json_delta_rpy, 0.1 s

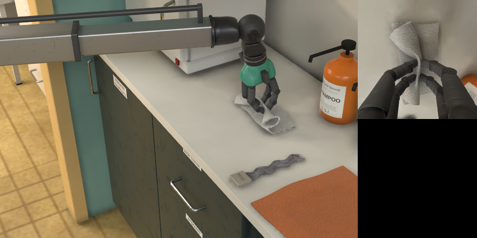R 485 1040 932, 1 17 -98, 7 98 17, 2, tips 18 -4 147, 18 14 147, -18 10 147, -18 -9 147. Camera 1621 211 1855, -74 37 -57, 47 88 -4

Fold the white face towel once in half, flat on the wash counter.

{"arm": {"position": {"x": 0.4, "y": 0.5, "z": -0.4}, "rotation": {"roll": -0.2, "pitch": 0.0, "yaw": 0.1}, "grip": 0.00}}
